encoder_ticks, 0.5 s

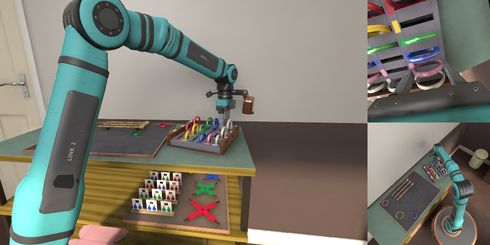R joints 53 16 93 0 71 73, 510 -594 55, 0 0 -100, 81 -59 0, 73. Camera -341 -292 314, 95 -13 -27, -14 -99 -3
2650,2232,3105,2047,2854,2881,73

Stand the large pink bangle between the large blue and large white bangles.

2649,2231,3101,2046,2859,2875,88
